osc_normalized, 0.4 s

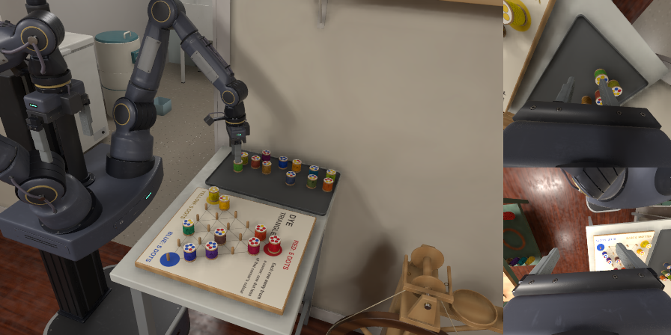R 220 -240 371, 0 0 -100, 0 100 0, 110. L 393 279 92, 4 1 -100, -55 84 -2, 46. Base. Camera 813 -786 791, -27 79 -55, 94 35 4

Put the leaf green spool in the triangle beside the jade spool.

[0.000, 0.000, 0.000, 0.000, 0.000, 0.000, -1.00, -0.047, 0.195, -0.147, -0.014, 0.044, 0.114, 0.16, 0.000, 0.000, 0.000]
